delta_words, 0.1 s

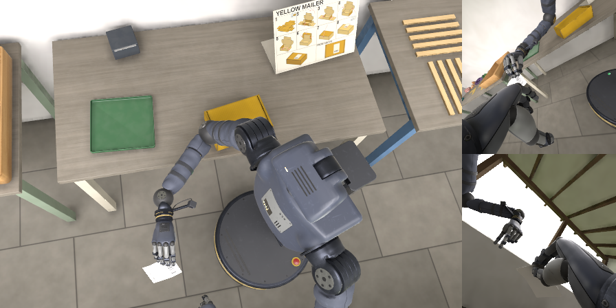R -118 1349 104, 9 50 -86, 6 -87 -50, 0, tips 16 40 124, 22 51 125, 5 52 125, -12 50 121, -27 49 109. L 17 1366 -53, -4 100 8, 47 9 -88, 53, tips 15 0 124, 15 -93 125, 6 -44 74, -10 -40 66, -21 -39 60. Base. Camera 1534, 6 94 35, 100 -6 0

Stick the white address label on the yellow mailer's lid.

R away 1t501510496i498491497m500499500r500498499l500500500 L up 1 away 1 tipaway 0 close 1t500500500i500500500m500500500l500500500 B500500477
